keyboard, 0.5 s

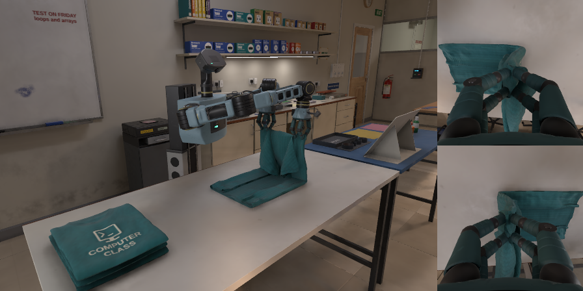R 370 328 1286, -6 100 -5, -76 -8 -65, 2, tips 18 -11 128, 19 7 127, -19 8 128, -19 -9 128. L 236 321 1443, -7 100 -5, 77 9 64, 2, tips 18 11 128, 19 -7 128, -19 -8 128, -19 8 128. Base. Camera 1346, -1 27 96, 100 3 0

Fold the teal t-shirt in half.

R> d8 f1 w7 x2 L> d9 f1 w7 x2 B -5 -11 0.0
